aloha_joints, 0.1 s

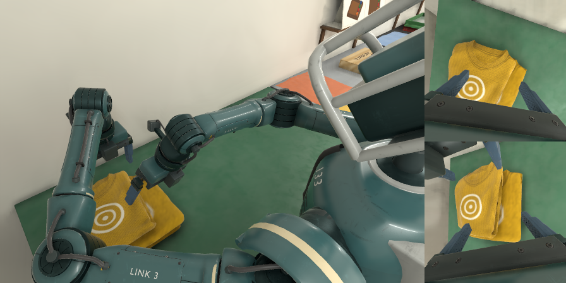R joints 90 -16 -78 77 -119 86 82, 437 223 132, 42 26 -87, 20 -96 -20, 110. L joints 84 43 -63 83 76 -105 -141, 556 275 140, 16 1 -99, 5 -100 0, 110. Torso joints 256. Base. Camera -24 410 638, 61 -50 -62, -65 -76 -1
[1.461, 0.749, -1.094, 1.451, 1.319, -1.832, -2.468, 1.00, 1.562, -0.274, -1.361, 1.349, -2.071, 1.508, 1.426, 1.00, 0.256, 0.000, 0.000, 0.000]

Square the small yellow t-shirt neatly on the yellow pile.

[1.492, 0.715, -1.163, 1.457, 1.295, -1.837, -2.451, 1.00, 1.563, -0.312, -1.360, 1.304, -2.076, 1.525, 1.483, 1.00, 0.257, 0.000, 0.000, 0.000]
